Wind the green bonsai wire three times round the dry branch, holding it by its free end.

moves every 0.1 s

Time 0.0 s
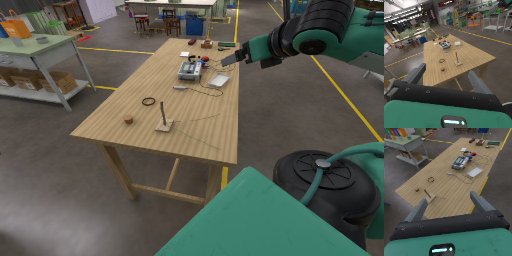C544 R535546372464554576589496545110e639539296 L400551305543525587576541450110e364611201

R500499499 L500499499
R500502500498501502500
R499507501495503504494
R497512504492506506500
R496517506489509508496
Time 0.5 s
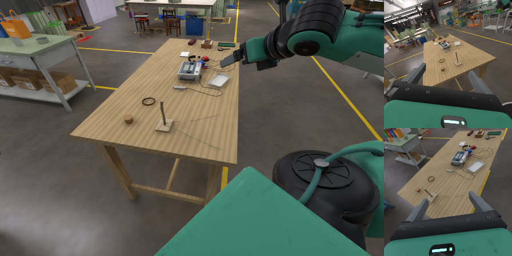C544 R534550374465558573592506539100e638538298 L400551305543525587576541450110e364610201

R496520506487510509500
R496521506487511509496
R496521505487511509500
R496521504487511509496
R497521503487512508500
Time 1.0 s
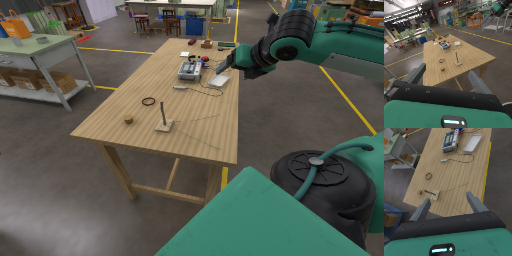C544 R532562378468570564594529516092e635538307 L400551305543525587576541450110e364610201

R497521503487513507496
R496521503487513507500
R496521502487513507496
R497521501488513506500
R497521500488513505496
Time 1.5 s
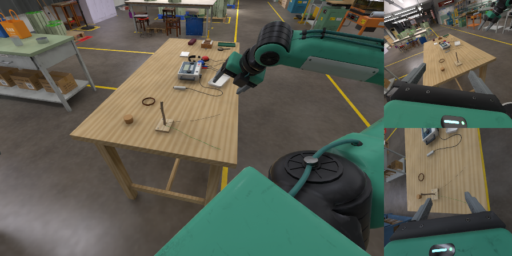C544 R530573379472579555590541487084e632539316 L400551305543525587576541450110e364610201

R497522500488514505500
R497521499488515505496e493510518
R498521498488515504500
R497521498489515504496
R498522497489515503500
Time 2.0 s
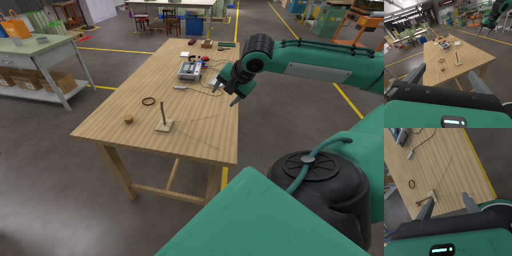C544 R529586380479588542577541451072e628543324 L400551305543525587576541450110e364610201

R498522495489515502495
R498522495489516502500
R499522495490516502496
R499523493490516501500
R500524492490517500496
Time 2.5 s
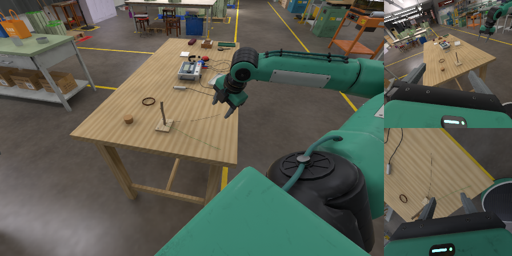C544 R528599377486595528556531423059e624547331 L400551304543525587576541450110e364610201

R500526491490517499500
R500526491491517499496
R500527490491517499500
R501528489491517498495
R501530488492517497500
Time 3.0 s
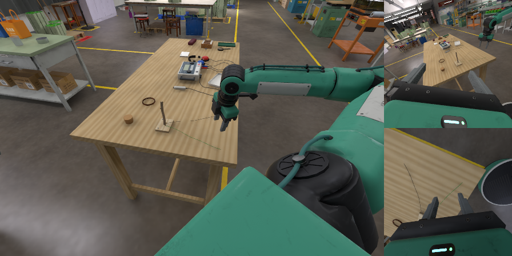C544 R528613373495599516532516407050e620552338 L400551304543525587576541450110e364610201

R501532488492517497496
R502534487493517496500
R503537486493517495500
R502534486494515496500
R502526489496511497500
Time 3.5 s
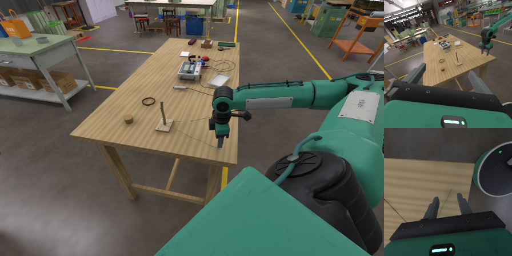C544 R529633366505600501500501400046e615560343 L400551304543525587576541450110e364610200

R501515493498507498500
R501505496499503499497
R500500498500500500497
R500499499500500500500
hold
hold
